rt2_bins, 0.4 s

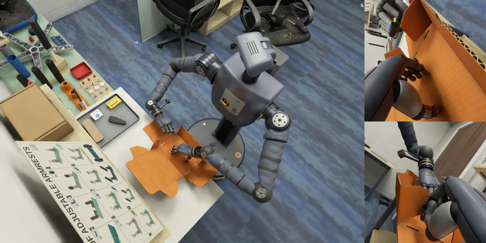R 358 -159 786, 11 76 -64, 9 64 77, 0, tips 21 44 81, 18 46 124, 6 44 75, -10 40 67, -22 38 59. L 417 -31 759, 43 -3 -90, 3 100 -2, 66, tips 15 -6 124, 21 -87 125, 4 -87 125, -12 -88 121, -28 -89 109. Base. Camera 763 204 2015, -36 -28 -89, -71 70 7

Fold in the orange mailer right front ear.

0 115 151 120 128 128 148 255 128 128 128 128 129 129 128 128 128 128 128 128 128 128 128 128 128 128 128 128 128 76 128 128 128 128 128 128 128 128 128 128 128 128 128 128 128 128 128 128
